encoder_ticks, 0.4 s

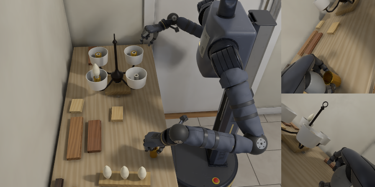R joints -29 24 35 131 79 -55 -40, 393 -324 962, 47 24 -85, 76 38 53, 32, tips 15 14 124, 15 79 126, 6 44 74, -10 40 66, -21 39 60. L joints -31 39 33 124 67 -72 -29, 345 394 887, 0 0 -100, -88 48 0, 16, tips 15 -25 124, 15 -69 125, 7 -44 69, -10 -40 61, -21 -40 55. Torso joints 738. Base. Camera 390 1093 1894, 2 -72 -69, -100 -3 0
1718,2317,2448,3537,2942,1422,1589,32,15,14,124,15,79,126,6,44,74,-10,40,66,-21,39,60,1698,2495,2421,3454,2811,1230,1718,16,15,-25,124,15,-69,125,7,-44,69,-10,-40,61,-21,-40,55,738,0,0,2048

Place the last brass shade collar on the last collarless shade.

1719,2318,2448,3536,2941,1422,1589,32,15,14,124,15,79,125,6,44,75,-10,40,66,-21,40,60,1729,2559,2460,3509,2859,1159,1807,2,16,-42,119,17,-52,120,7,-44,65,-10,-41,57,-21,-41,52,738,0,0,2048
